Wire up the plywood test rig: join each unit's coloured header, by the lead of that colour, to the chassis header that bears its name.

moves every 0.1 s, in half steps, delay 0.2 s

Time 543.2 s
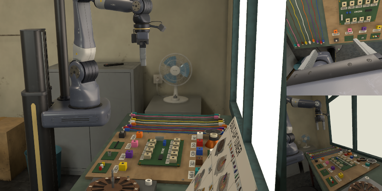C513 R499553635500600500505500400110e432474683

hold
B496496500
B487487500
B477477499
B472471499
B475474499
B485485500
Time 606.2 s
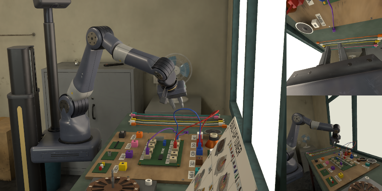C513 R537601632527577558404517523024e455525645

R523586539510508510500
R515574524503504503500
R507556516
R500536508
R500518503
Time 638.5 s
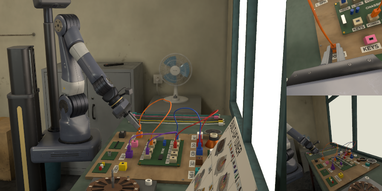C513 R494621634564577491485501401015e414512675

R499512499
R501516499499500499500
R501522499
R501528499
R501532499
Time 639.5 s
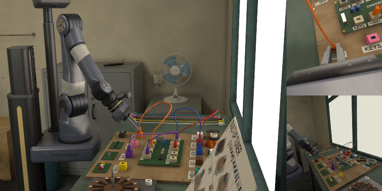C513 R494624634566574490486500401015e418512671

R500496500
hold
hold
hold
R499496499500500500510
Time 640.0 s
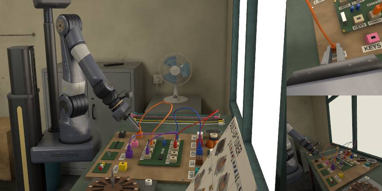C513 R494624634564576490485500401015e417512672

R499496499500500500509
hold
hold
R500498500
R499496501
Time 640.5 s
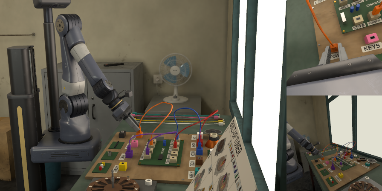C513 R493624634564576490485500401024e417512672

R496494504501498504500
R491490503503498509500
R487484501502500514500
R486482502504500521500
R483474502503500527500
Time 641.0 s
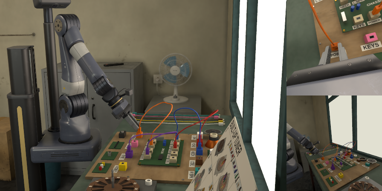C513 R492622634560579492486500401024e415512674

R474464502505500531500
R465442503505500534500
R457416504505500537500
R464400506503502538500
R481400509504500540500
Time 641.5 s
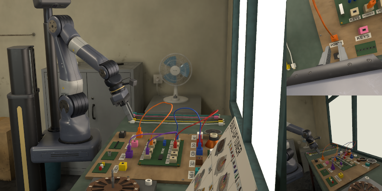C513 R485610635536593495486500401024e406513680

R499418528507500543500
R514442556509500544500
R524462581509498541500
R528482597506498533500
R526496588505500514500
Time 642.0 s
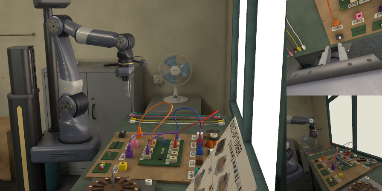C513 R483588644498600500485499401024e406513678

R517502561506500489500
R509504536504498475500
R506504527498498472500
R509504533497500491500
R511506547502500526500
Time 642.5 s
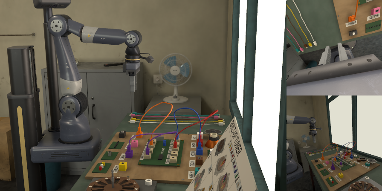C513 R488587661500600501486501401024e407512674

R519514564506500553500
R523526583509500565500
R520544591511498570500
R514564594511500570500
R507584584509500563500
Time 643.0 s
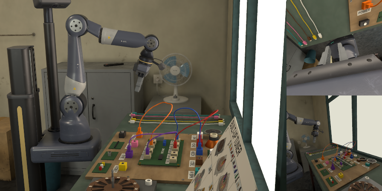C513 R492591678465593505486499401024e427513673

R498600565510500551500
R490604545509502536500
R486598526504502519500
R485578514501500507500
R487558507
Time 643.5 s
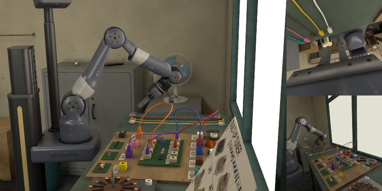C513 R493616696425566510486500401024e466527680

R490538501
R496520498
hold
R499500499
hold
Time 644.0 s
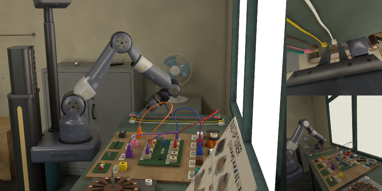C513 R491628698424564510486500401024e474533682

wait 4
R497500497
hold
hold
hold
R493504501501502504500
R487512501504502507500
R482516501503502506500
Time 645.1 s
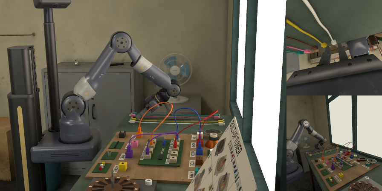C513 R490628697424564510486500401024e474533682

R477518502
R476518504
R480514502
R487508501
hold
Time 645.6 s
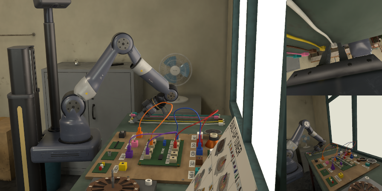C513 R486633698422561512485501401024e475534682

R494502500500500500476
hold
hold
hold
hold
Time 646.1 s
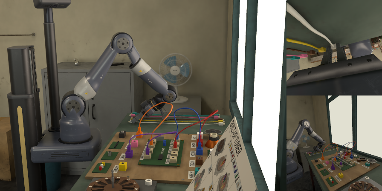C513 R484633698422561512485500401015e475534682

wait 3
R496492501
R496476501501500499500
R500440500502500496500
R501406499500502492500
R503382497501504483500
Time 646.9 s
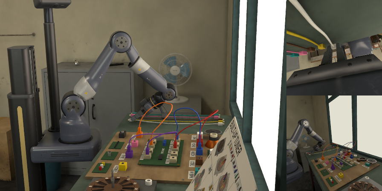C513 R484630699422562512485501401015e473532682

R503374497499504476500
R503372497498502469500
R506372497498502463500
R509374492497502459500
R513380479496502457500
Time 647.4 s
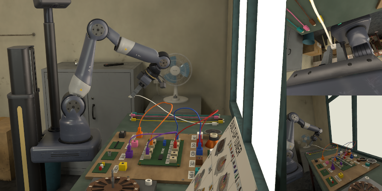C513 R485597698439578514483504402015e448518678

R525398454494500459500
R536422428493500460500
R545452405490500463500
R550480390488498464500
R554502383488498467500
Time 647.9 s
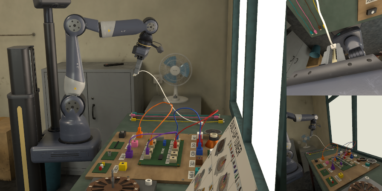C513 R492569686474596510484506402015e424512674

R553516381490500471500
R552528383490500471500
R552536383492500469500
R549540385494500467500
R549544385493500463500
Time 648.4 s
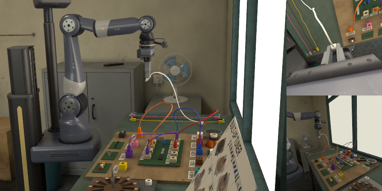C513 R506572655503600501485501401015e421512672

R550546384491500459500
R549546388493500457500
R549548388494500459500
R547552390493502460500
R546558391493502466500
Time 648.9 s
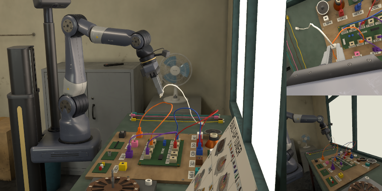C513 R519583624538592496486501401015e424512669

R541564398495502474500
R532572423498500483500
R520578451498500489500
R508584479
R502586493
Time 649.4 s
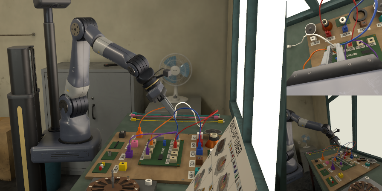C513 R530600599559580492486501401015e437516655

R500572500
R499554501
R499534501
R499516501
hold
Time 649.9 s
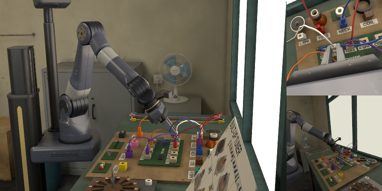C513 R530619597560579492486500401015e445520648

hold
hold
hold
R500504500
R500510500500500497500
R500510500
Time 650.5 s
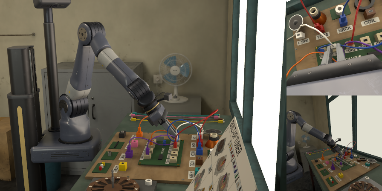C513 R530620597560579492486500401015e446521647

R500508500
R499508501
R499510501
R500516500
R500522500
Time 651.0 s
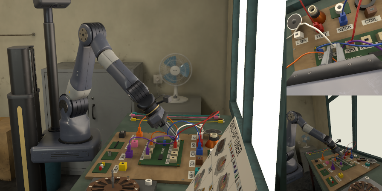C513 R530622597561579492486500401015e447521646

R500530500
R500532500
hold
hold
R500520500
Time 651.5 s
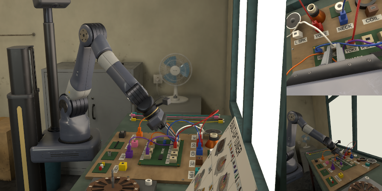C513 R530624597563577491486500401015e448522645

R500510500
R500502500
R500496500
hold
hold
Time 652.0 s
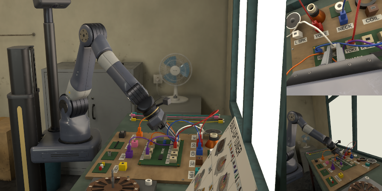C513 R530624597562578491486500401015e447522645

R499496499500500500510
R499496499500500500509
hold
hold
R499498501
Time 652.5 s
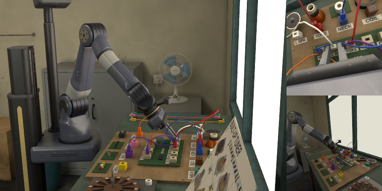C513 R530623597561579492486500401023e447522645

R493494501
R486482502
R470456503
R457428507
R452406507503502500500
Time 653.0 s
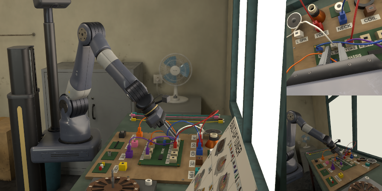C513 R528621597561579492486500401024e446521646

R457396507510504502500
R479402509520508503500
R500416514528512506500
R523436533539518510500
R542458556548524513500
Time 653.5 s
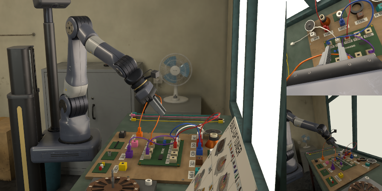C513 R519595600560580497481511402024e431514658

R554476572553528519500
R559488577556530521500
R561496580556530524500
R561500582554532529500
R561506582554532534500
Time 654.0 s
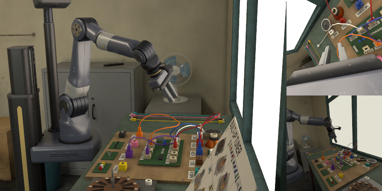C513 R532586617548585523454547425024e438516655

R558510580553530536500
R558516580550530538500
R556522579545530542500
R554532578544528547500
R552540575541526547500
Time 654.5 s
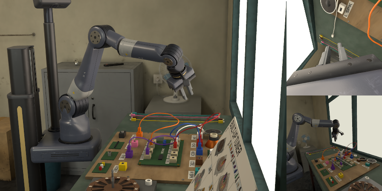C513 R549589639531580552419551469024e456524650

R546554572540526551500
R540566569535524552500
R535582563527518543500
R528592556519512532500
R519588543511506517500
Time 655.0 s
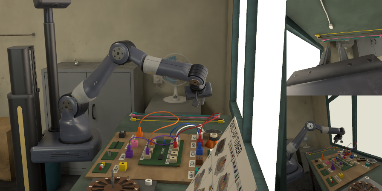C513 R562604659510567573401512504024e478541647

R510576529
R505560520500502500500
R501544513
R500524506
R499510501
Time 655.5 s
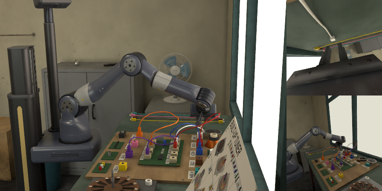C513 R566626669506563578400499508024e489554648

R497502500
R499500499
hold
hold
R500504506506496497500
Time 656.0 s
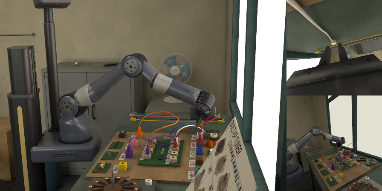C513 R566628669506563577400500508024e490555648

R502510511509494497500
R502516517
R501516524
R499514525501500499500
R499512520
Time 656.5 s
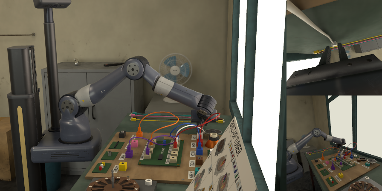C513 R567631672505560580400500506024e492558648

R500508511
hold
R499500501
R499500501500500500476
hold
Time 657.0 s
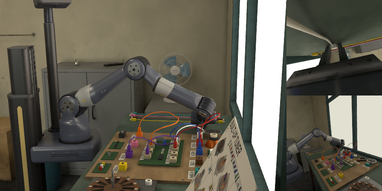C513 R567634676505559580400501506024e493559650

hold
R499500501
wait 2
R499490501
R499474501
R497438500499500499500
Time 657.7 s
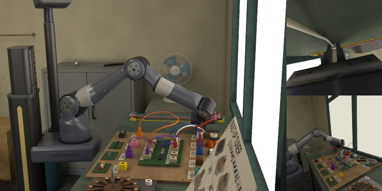C513 R567634676505559580400501506015e493559650

R497406500496498493500
R497386500487492477500
R499380499477486461500
R496386493469480450500
R493400484462478445500
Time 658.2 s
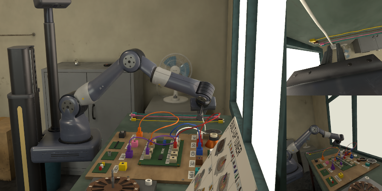C513 R567615676508563577400509503015e487548653

R491412462456474445500
R488428437455472449500
R484446419453472453500
R481462410450470456500
R480474406446468460500
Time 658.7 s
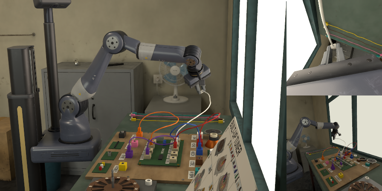C513 R566589667528579555419550470015e469530658

R480486406444468464500
R480496403442468467500
R482508407441468473500
R484528419441470478500
R489552439444472481500
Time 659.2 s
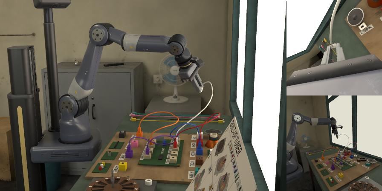C513 R561583642547585524455546424015e455522658

R494582467448474486500
R496602490455480490500
R499608499470488495500
R499598501487494498500
R499578501494498500500
